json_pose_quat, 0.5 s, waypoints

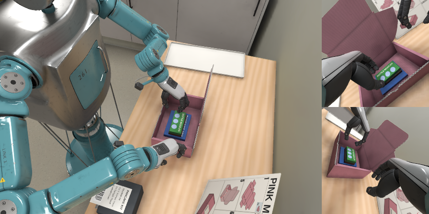R 504 -193 128, 17 14 -98, 62 75 22, 33, tips 15 22 124, 21 68 125, 4 71 125. L 457 15 112, 1 -7 -100, -100 4 -2, 34, tips 15 -21 125, 21 -71 125, 4 -70 126. Base. Camera 568 -504 848, -17 56 -81, 96 29 0
{"right": {"position": [0.504, -0.193, 0.128], "rotation": [0.055, 0.337, 0.935, 0.097], "gripper": 0.033, "thumb": [0.015, 0.022, 0.124], "index": [0.021, 0.068, 0.125], "middle": [0.004, 0.071, 0.125]}, "left": {"position": [0.457, 0.015, 0.112], "rotation": [0.020, 0.693, -0.720, 0.030], "gripper": 0.034, "thumb": [0.015, -0.021, 0.125], "index": [0.021, -0.071, 0.125], "middle": [0.004, -0.070, 0.126]}, "base": [0.000, 0.000, 0.000]}

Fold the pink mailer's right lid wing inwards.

{"right": {"position": [0.521, -0.203, 0.137], "rotation": [0.119, 0.390, 0.888, 0.212], "gripper": 0.018, "thumb": [0.015, 0.030, 0.124], "index": [0.021, 0.059, 0.125], "middle": [0.004, 0.063, 0.125]}, "left": {"position": [0.437, 0.023, 0.108], "rotation": [0.033, 0.689, -0.723, 0.042], "gripper": 0.015, "thumb": [0.016, -0.032, 0.125], "index": [0.021, -0.061, 0.125], "middle": [0.004, -0.059, 0.126]}}
